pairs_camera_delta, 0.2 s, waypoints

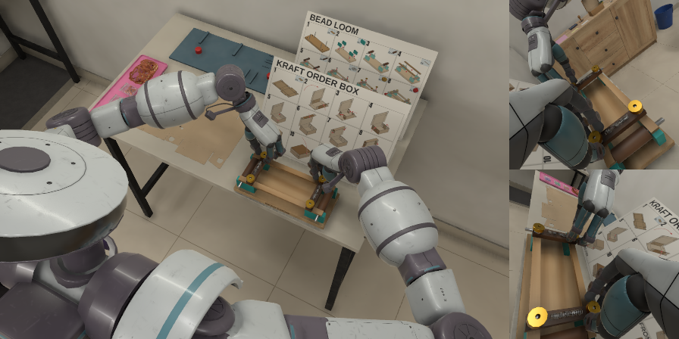R 198 25 1350, 4 52 85, -45 -75 48, 17, tips 21 38 153, 35 76 155, 8 76 154. L 28 -49 1405, 5 53 85, -82 -47 34, 17, tips 22 -39 153, 35 -76 155, 8 -76 154. Base. Camera 2068, -5 -53 -85

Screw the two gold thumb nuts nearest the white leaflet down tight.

R: position x=+0 y=-1 z=+0 rotation rx=-0.8 ry=-8.7 rz=-14.0 grip=+1 thumb thumb_x=+0 thumb_y=+1 thumb_z=-1 index index_x=+0 index_y=+1 index_z=+0 middle middle_x=+1 middle_y=+1 middle_z=+0 | L: position x=-1 y=+0 z=+0 rotation rx=-0.8 ry=-9.0 rz=-14.4 grip=+1 thumb thumb_x=+0 thumb_y=+0 thumb_z=-1 index index_x=-1 index_y=-1 index_z=+0 middle middle_x=+0 middle_y=+0 middle_z=+0 | base forward=+0 left=+0 turn_left=+0.0
